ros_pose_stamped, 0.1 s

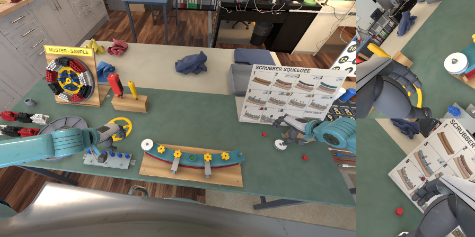R 466 -387 123, 0 0 -100, 99 16 0, 70, tips 15 5 125, 24 89 126, 7 90 125. L 331 294 128, 0 0 -100, -98 18 0, 38, tips 15 -20 124, 23 -73 125, 7 -73 125. Base. Camera 96 10 682, 57 8 -82, 14 -99 0
right_pose: {position: {x: 0.4661, y: -0.3874, z: 0.1226}, orientation: {x: -0.647, y: -0.763, z: 0.000, w: 0.001}}
right_gripper: {position: 0.0699}
right_thumb: {thumb_x: 0.0151, thumb_y: 0.0045, thumb_z: 0.1245}
right_index: {index_x: 0.0243, index_y: 0.0892, index_z: 0.1256}
right_middle: {middle_x: 0.0068, middle_y: 0.0896, middle_z: 0.1254}
left_pose: {position: {x: 0.3308, y: 0.2935, z: 0.1279}, orientation: {x: -0.640, y: 0.768, z: 0.000, w: 0.002}}
left_gripper: {position: 0.0381}
left_thumb: {thumb_x: 0.0151, thumb_y: -0.0202, thumb_z: 0.1242}
left_index: {index_x: 0.0234, index_y: -0.0730, index_z: 0.1252}
left_middle: {middle_x: 0.0067, middle_y: -0.0734, middle_z: 0.1251}
base: {forward: 0.0000, left: 0.0000, turn_left: 0.000}

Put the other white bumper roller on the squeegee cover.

right_pose: {position: {x: 0.4742, y: -0.4321, z: 0.0976}, orientation: {x: -0.664, y: -0.748, z: 0.000, w: 0.000}}
right_gripper: {position: 0.0703}
right_thumb: {thumb_x: 0.0152, thumb_y: 0.0043, thumb_z: 0.1245}
right_index: {index_x: 0.0242, index_y: 0.0894, index_z: 0.1256}
right_middle: {middle_x: 0.0068, middle_y: 0.0898, middle_z: 0.1255}
left_pose: {position: {x: 0.3310, y: 0.2937, z: 0.1276}, orientation: {x: -0.641, y: 0.768, z: 0.000, w: 0.002}}
left_thumb: {thumb_x: 0.0152, thumb_y: -0.0201, thumb_z: 0.1242}
left_index: {index_x: 0.0234, index_y: -0.0731, index_z: 0.1252}
left_middle: {middle_x: 0.0067, middle_y: -0.0732, middle_z: 0.1250}
base: {forward: 0.0001, left: 0.0000, turn_left: 0.000}
